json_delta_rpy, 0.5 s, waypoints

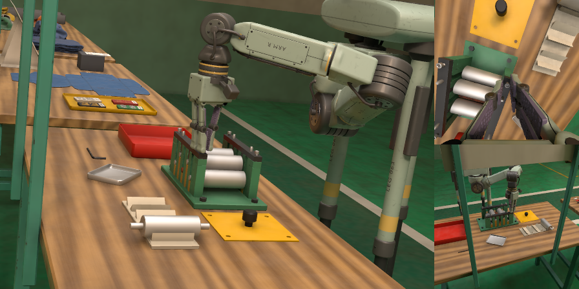R 637 148 135, 0 0 -100, 97 23 0, 14. Base. Camera 1220 1561 474, -39 -90 -22, -92 37 13

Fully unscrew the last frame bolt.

{"arm": {"position": {"x": 0.3, "y": 0.1, "z": 0.0}, "rotation": {"roll": 0.1, "pitch": 0.3, "yaw": -69.4}, "grip": 0.11}, "base": {"forward": 0.0, "left": -0.2, "turn_left": 0.0}}
